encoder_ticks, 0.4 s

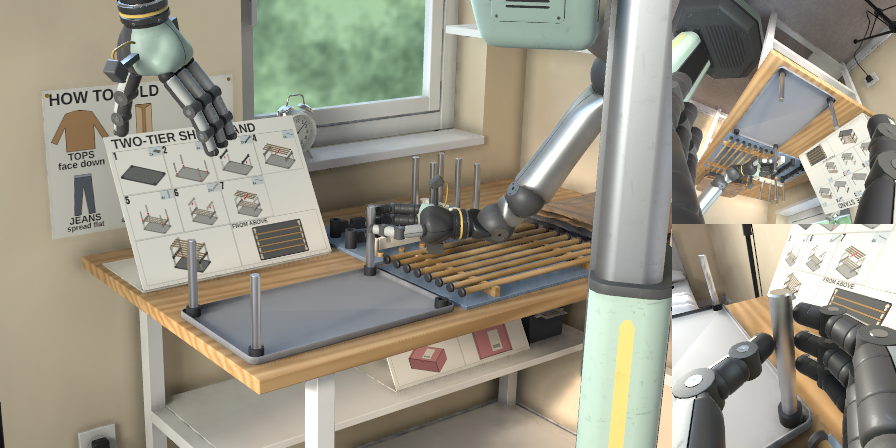R joints -31 28 -17 75 10 52 112, 357 -285 102, 92 38 -1, 38 -92 0, 14, tips 0 -16 145, 23 16 147, 0 15 147, -23 15 147. L joints 127 68 -132 108 -71 23 -60, 461 362 405, -4 -26 -96, 99 -14 0, 126, tips 0 76 145, 23 -74 147, 0 -74 147, -23 -74 147. Torso joints 927. Base. Camera -114 1518 666, 28 -92 -29, -96 -29 1
1697,2363,1859,2897,2166,2636,3319,14,0,-16,145,23,16,147,0,15,147,-23,15,147,3487,2817,543,3278,1243,2313,1370,126,0,76,145,23,-74,147,0,-74,147,-23,-74,147,927,0,0,2048

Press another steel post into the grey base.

1645,2357,1889,2917,2181,2653,3324,36,0,-28,144,23,27,146,0,27,147,-23,26,146,3487,2818,543,3278,1243,2313,1370,126,0,76,145,23,-74,147,0,-74,147,-23,-74,147,927,0,0,2048
